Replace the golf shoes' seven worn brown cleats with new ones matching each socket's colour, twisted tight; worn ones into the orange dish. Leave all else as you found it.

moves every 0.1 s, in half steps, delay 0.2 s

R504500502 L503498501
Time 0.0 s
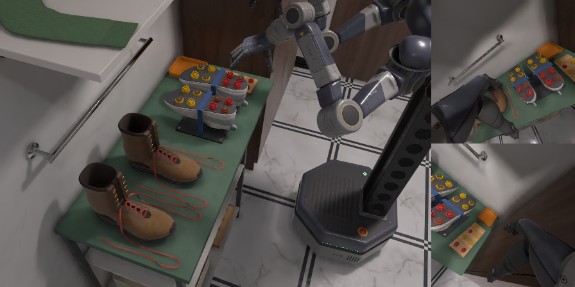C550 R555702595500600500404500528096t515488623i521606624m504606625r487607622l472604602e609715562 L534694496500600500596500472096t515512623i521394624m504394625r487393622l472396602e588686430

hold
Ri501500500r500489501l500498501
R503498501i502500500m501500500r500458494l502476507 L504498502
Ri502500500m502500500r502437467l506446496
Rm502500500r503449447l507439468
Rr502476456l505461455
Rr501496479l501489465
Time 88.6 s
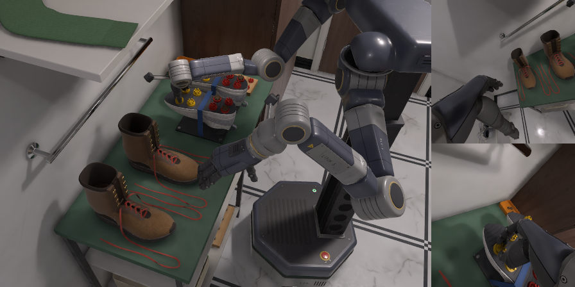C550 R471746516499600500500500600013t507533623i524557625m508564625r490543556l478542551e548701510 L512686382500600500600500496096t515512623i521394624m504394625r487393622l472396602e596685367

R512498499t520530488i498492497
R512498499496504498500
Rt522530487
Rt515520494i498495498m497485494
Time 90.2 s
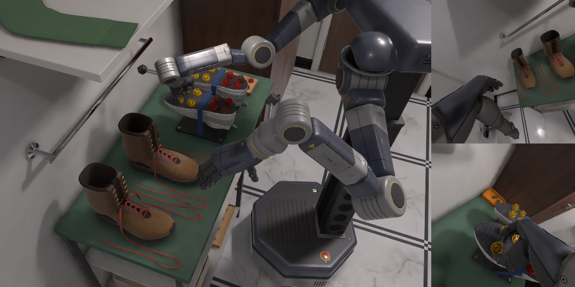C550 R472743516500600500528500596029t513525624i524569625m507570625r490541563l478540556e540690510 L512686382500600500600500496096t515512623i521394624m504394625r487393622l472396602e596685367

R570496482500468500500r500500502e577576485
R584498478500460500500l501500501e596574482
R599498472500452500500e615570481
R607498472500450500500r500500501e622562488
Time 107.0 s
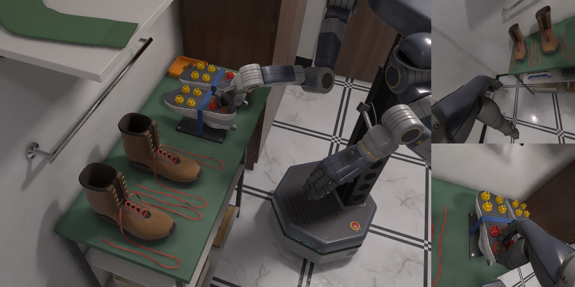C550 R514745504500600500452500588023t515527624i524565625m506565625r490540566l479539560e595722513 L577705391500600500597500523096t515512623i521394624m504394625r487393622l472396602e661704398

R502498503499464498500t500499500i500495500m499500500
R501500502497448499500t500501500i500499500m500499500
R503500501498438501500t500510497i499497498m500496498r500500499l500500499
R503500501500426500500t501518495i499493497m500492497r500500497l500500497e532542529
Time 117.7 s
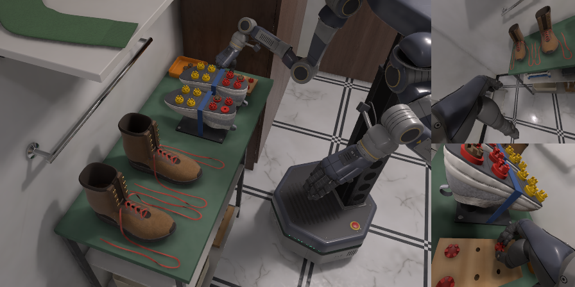C550 R518775583500600500418500443016t515530624i524562626m506561625r490540560l479539555e596746557 L577705391500600500597500523096t515512623i521394624m504394625r487393622l472396602e661704398

R501386497500498500500t502514496l500501498
R500384486500494500500t502516495i498491497m500494497
R499392474499490498500t502517495i498490497m500493497r499501499l500501499
R497422456499484498500t502518494i498489496e469486523
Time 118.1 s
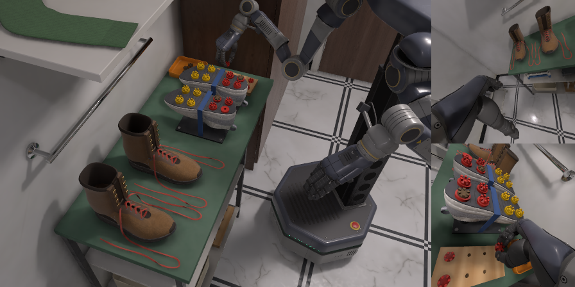C550 R518753582500600500419500442016t515530624i524562626m506561625r491541557l479540552e585742556 L577705391500600500597500523096t515512623i521394624m504394625r487393622l472396602e661704398

R496456440500478500500r499501499l500501499e504510550
R500476431500474500500r500501499e517516554
R499488412497468499500e509508528
R496498392497462499500e501500494
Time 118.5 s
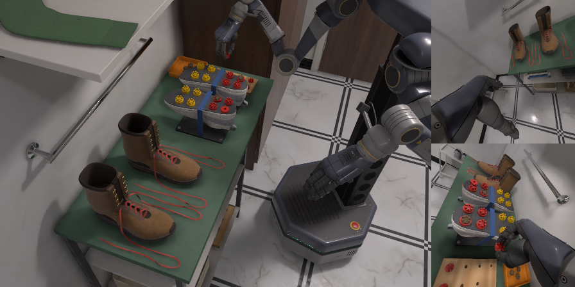C550 R517738571500600501427501431016t515531624i524562626m506561625r490542556l478541551e578739561 L577705391500600500597500523096t515512623i521394624m504394625r487393622l472396602e661704398

R495500381497460499500
R494500379498458501500
R493500382500458500500
R495498384498460501500
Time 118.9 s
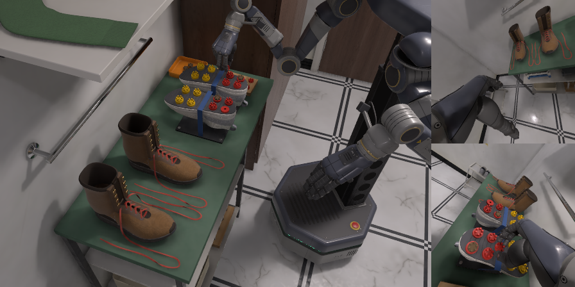C550 R516737547501600500449501414016t515531624i524562626m506561625r490542556l478542551e579739562 L577705391500600500597500523096t515512623i521394624m504394625r487393622l472396602e661704398

R496498385498460501500
R496500385498460501500
R495502395498462501500
R496504411498468501500
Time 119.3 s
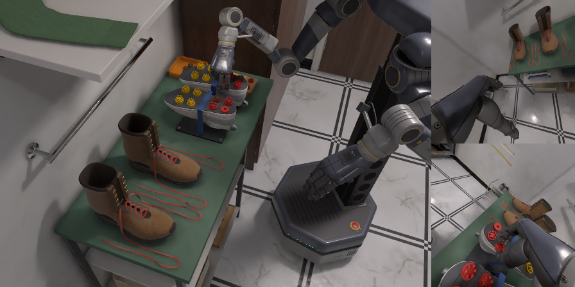C550 R515737521500600501479501402016t515531624i524562626m506561625r490542556l478542551e575735555 L577705391500600500597500523096t515512623i521394624m504394625r487393622l472396602e661704398

R498516443498480501500
R499530477498492501500
R501524497
R502508503
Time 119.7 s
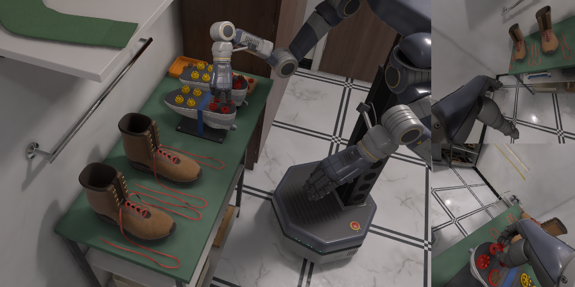C550 R514740504500600501499501400016t515531624i524562626m506561625r490542556l478542551e571730549 L577705391500600500597500523096t515512623i521394624m504394625r487393622l472396602e661704398

R502500503
hold
hold
R499502503
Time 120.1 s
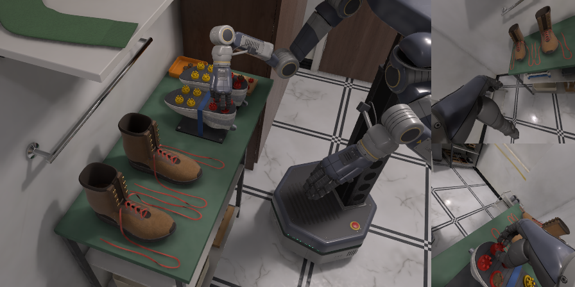C550 R514742504500600500499500400016t515531624i524562626m506561625r490542556l478542551e572732549 L577705391500600500597500523096t515512623i521394624m504394625r487393622l472396602e661704398

R499508503
R502510503
R502510503500504500500
R502508503500508500500
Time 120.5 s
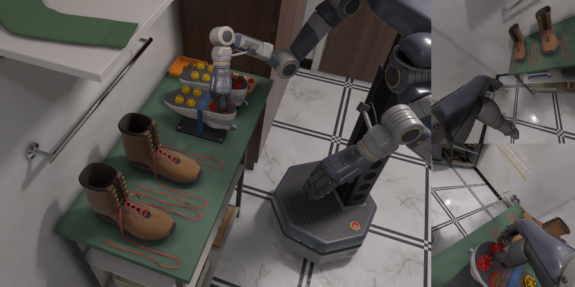C550 R514743504500600500499500400016t515531624i524562626m506561625r490542556l478542551e572732549 L577705391500600500597500523096t515512623i521394624m504394625r487393622l472396602e661704398

R502506503500508500500
R501502502500506500500
hold
hold
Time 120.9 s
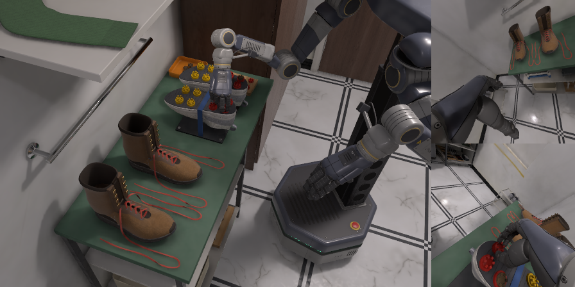C550 R514745504500600500494500400016t515530624i524562626m506561625r490542556l478542551e574733550 L577705391500600500597500523096t515512623i521394624m504394625r487393622l472396602e661704398

R501500502500528500500t503521493i498487496m500491496r500501500
R501500502500558500500t504530488i497483494m500487494
R502500503500578500500t504531487i497483493
R502500503500590500500t504532487i496483493m499486494
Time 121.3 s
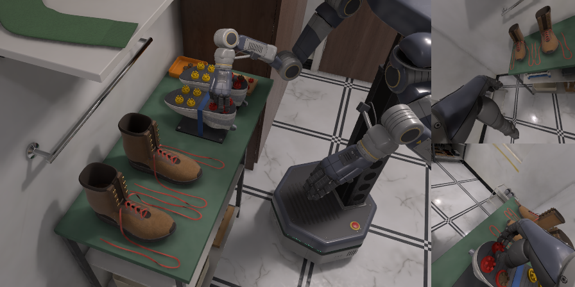C550 R514745504501600500485500401016t515530624i524562626m506560625r490542556l478542551e575734550 L577705391500600500597500523096t515512623i521394624m504394625r487393622l472396602e661704398

R501500502500596500500t505531487i496483493e552524485
R501500502500596500500
R501500502501596502500
R501500502501596502500
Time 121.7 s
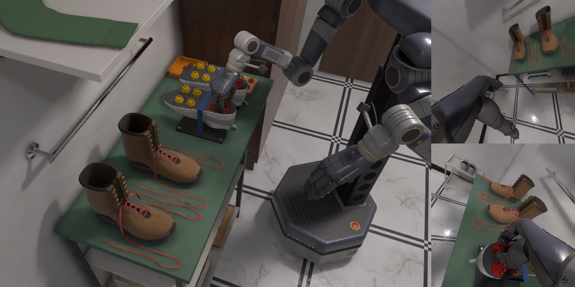C550 R514745504501600500422500437015t513531624i524561625m505560625r490543556l478542551e586741548 L577705391500600500597500523096t515512623i521394624m504394625r487393622l472396602e661704398

R499500503500596500500t507532487
R499500503500598500500
R499500503500598500500
R499500503500598500500
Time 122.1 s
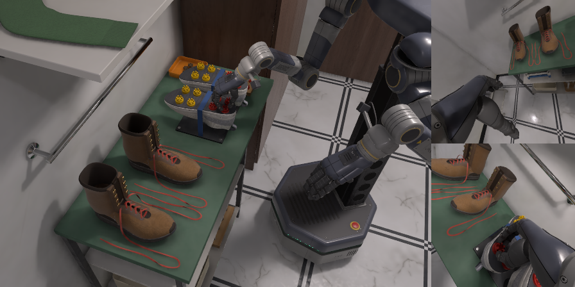C550 R514745504500600500400500504015t513531624i524561625m505560625r490543556l478542551e591741543 L577705391500600500597500523096t515512623i521394624m504394625r487393622l472396602e661704398

R499500503502598499500
R501500504501596497500
R501498504500592500500e473438438
R502498506500588500500t512532487m500485493e483430432
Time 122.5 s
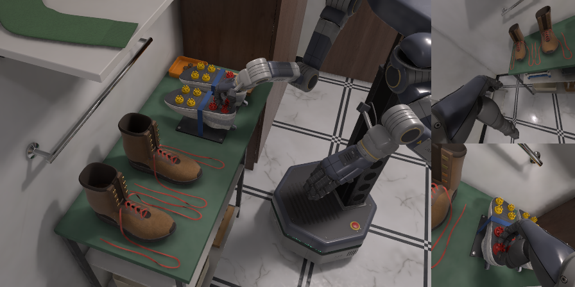C550 R514746504500600500428500569014t510531624i524559625m505561626r490543556l478542551e587734531 L577705391500600500597500523096t515512623i521394624m504394625r487393622l472396602e661704398

R505498504500560500500e493444447
R507498503500526500500t519532487i497488495m499484492
hold
Rt522531486m498482491
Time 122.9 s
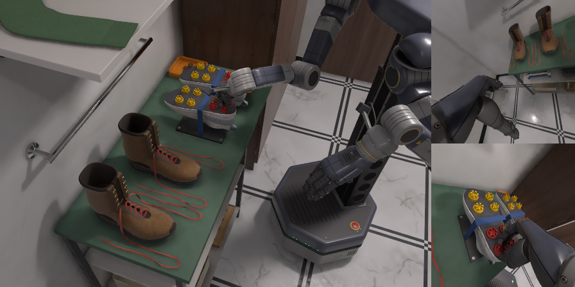C550 R513746504499600501471499596012t504533623i524556624m507562626r490543556l478542551e584721519 L576705391500600500597500523096t515512623i521394624m504394625r487393622l472396602e661704398

Rt520529489i497489496m500484493
Rt510513497i499495498m501493497
Rt500499500i500499500m501500500
Rt499498500i499501500m500502500
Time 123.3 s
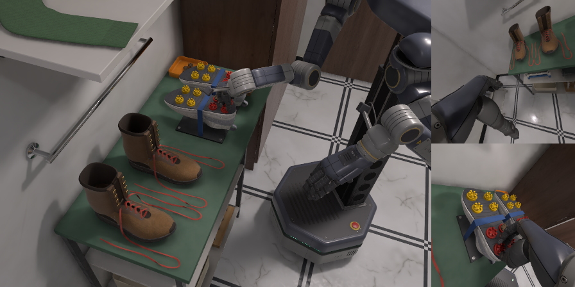C550 R514746504499600501472499596012t505533623i524558625m506562625r490543556l478542551e584720518 L577705391500600500597500523096t515512623i521394624m504394625r487393622l472396602e661704398

Rt500497500i499502500m500503500
Rt500496500i499503499m500504500
Rt504494500i499506499m500504500r500499502l500499501
Rt507496501i499507500m500504500r500499504l501498505
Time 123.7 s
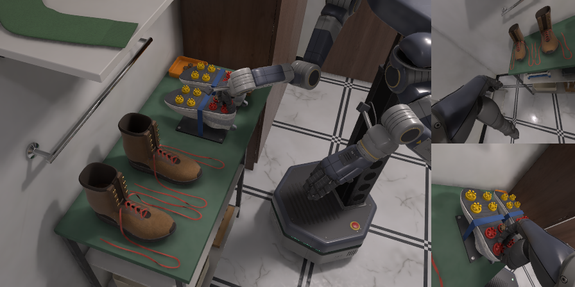C550 R514746504499600501473499596018t504530623i524561625m506564625r490543556l478542551e584720518 L577705391500600500597500523096t515512623i521394624m504394625r487393622l472396602e661704398

Rt508498501r500497505l500499504
Rt506500501i500502501m500503500r500498506l500499503
Rt504499500i500502500m500505500r500500504l500500502
R501484504r500501504e502490489
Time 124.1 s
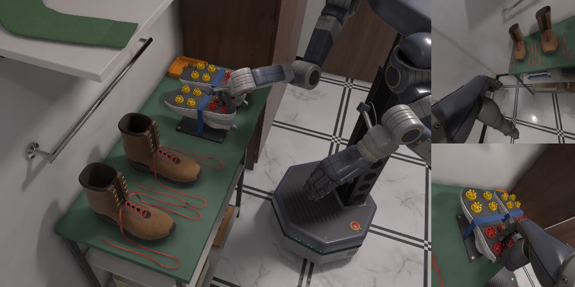C550 R514745504500600500473499596027t511525624i523568625m506567625r490541561l478540555e584720518 L577705391500600500597500523096t515512623i521394624m504394625r487393622l472396602e661704398

R500462507500498500500r500500502l500500502e506480477
R490460528498492501500r500500502e510484479
R476472557498482501500m500498500r500499501l500500502e512498489
R472488569500480500500e511506498
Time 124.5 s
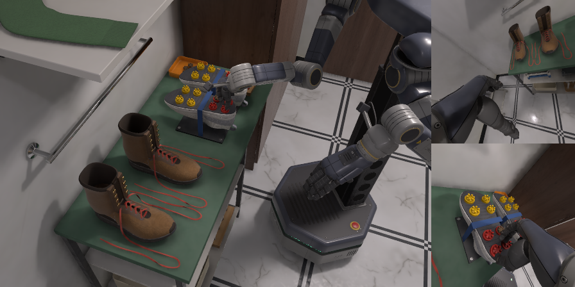C550 R514741505500600500471500596031t514524624i523569625m506572625r490541565l478540557e585718516 L577705391500600500597500523096t515512623i521394624m504394625r487393622l472396602e661704398

R475496560502484499500e506504498
R485498539500490500500m500499500l501499501e503502498
R496498515501496502500
hold
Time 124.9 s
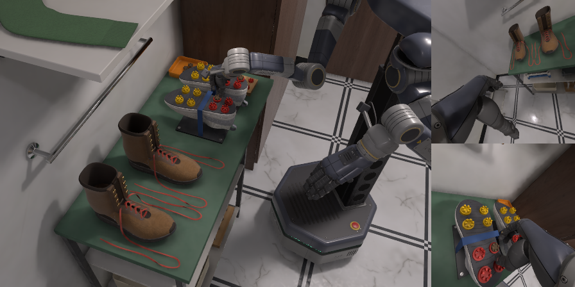C550 R508738518500600500460500591030t514524624i523569625m506570625r490540566l478540559e587719515 L577705391500600500597500523096t515512623i521394624m504394625r487393622l472396602e661704398

hold
R502516503
R502530503
R502534503
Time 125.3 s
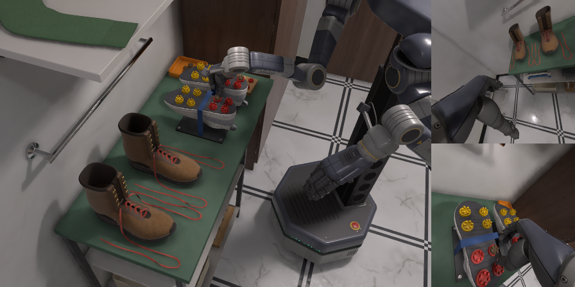C550 R507738518500600500459500591030t514524624i523569625m506570625r490540566l479539559e588719515 L577705391500600500597500523096t515512623i521394624m504394625r487393622l472396602e661704398

R503526501t501503500i500497500m500496500
R504514502i500496500
R502504503t501503500m500495500
Rt500503500i500496500m500495500
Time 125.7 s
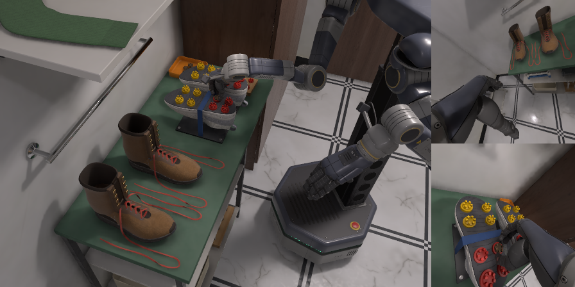C550 R508745518500600500459500591027t515526624i523568625m506568625r490540566l479539559e589722516 L577705391500600500597500523096t515512623i521394624m504394625r487393622l472396602e661704398

Ri500496500
Rt500502500i500496500m500495500
Rt500498500i500496500m500495500
Rt500503499i500499499m500498499
Rt501515496i499494498m500495497r500501498l500501498
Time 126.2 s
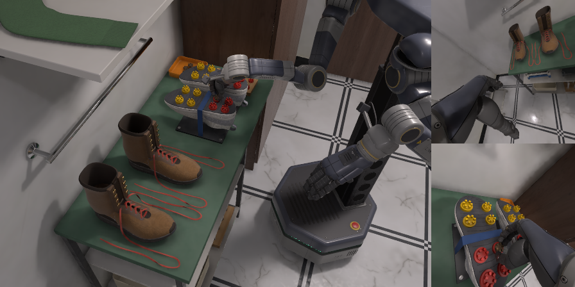C550 R507745518500600500459500591019t515528624i524562625m506561626r490540566l479539559e589722516 L577705391500600500597500523096t515512623i521394624m504394625r487393622l472396602e661704398

Rt502525492i498490496m499490494r500500497
R503498501500496500500t503526491i498488496m499488494l501500497
R501498502500480500500i498487495m499487494r500500497l501500498
R502500503500462500500i498486495m500486494r500500497l501501498
R502500503500448500500r500500497l500500498
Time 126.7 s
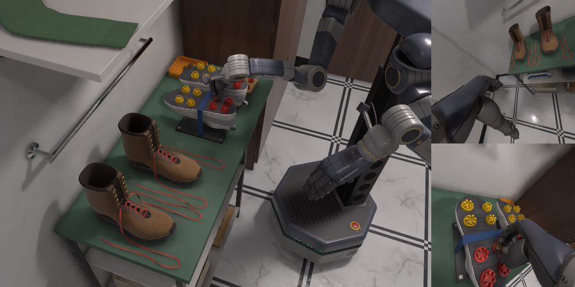C550 R508745518500600500456500590014t515532623i523562625m506561625r490540563l479539557e589722516 L577705391500600500597500523096t515512623i521394624m504394625r487393622l472396602e661704398

R501500502500438500500t500524491m500488494r500500497l500500498
R499502498500428500500
R499502498500420500500t496524491r500501497l500501498
R499502498498416501500
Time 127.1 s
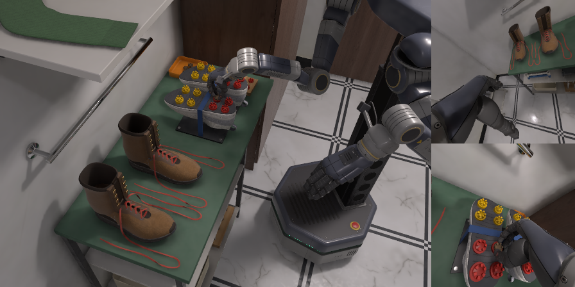C550 R508745519500600500429500570013t520532624i523562625m506559625r491540560l479540554e594729521 L577705391500600500597500523096t515512623i521394624m504394625r487393622l472396602e661704398

R500502500498420501500t496521492i498487496m500490495l500501498e510522529
R501502502500450500500t498515495i499491497m500491496r499501499l500501499
R503504501500482500500t499510497i499495498m500493497r499502500
Rt503506499i500499500m500495498r499501501l500500501
